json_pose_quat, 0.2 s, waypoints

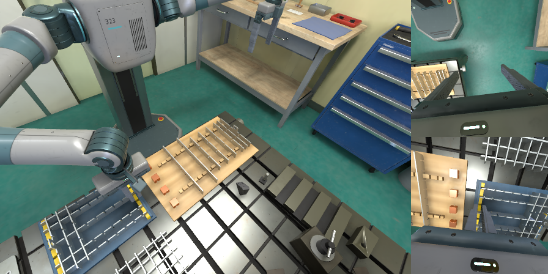R 615 -315 73, 0 -1 -100, -3 -100 1, 13. L 480 449 300, 0 0 -100, 0 100 0, 128. Base. Camera 907 -340 662, -42 48 -77, 69 72 8
{"right": {"position": [0.615, -0.315, 0.073], "rotation": [0.003, 1.000, -0.017, -0.001], "gripper": 0.013}, "left": {"position": [0.480, 0.449, 0.300], "rotation": [0.001, 0.000, -1.000, 0.000], "gripper": 0.128}, "base": [0.000, 0.000, 0.000]}

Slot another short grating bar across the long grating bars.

{"right": {"position": [0.624, -0.196, 0.073], "rotation": [0.000, 1.000, -0.019, 0.001]}, "base": [0.000, 0.000, 0.001]}
